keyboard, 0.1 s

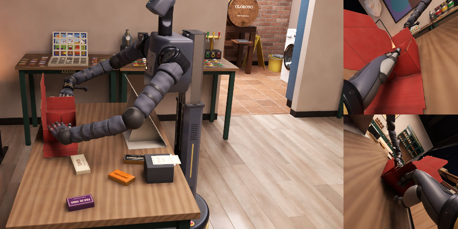R -559 732 1985, -10 81 -58, 27 -54 -80, 32, tips 15 24 124, 24 71 126, 6 70 125, -10 40 66, -22 39 60. L -485 783 1668, -14 84 52, 45 53 -72, 28, tips 56 -104 74, 26 -140 101, 5 -154 102, -17 -145 98, -40 -124 84. Base. Camera 790, 2 35 94, 100 -5 0

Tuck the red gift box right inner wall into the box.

R> d3 r6 s9 k1 l1 L> z2 thumb 0 0 1 little 0 1 2
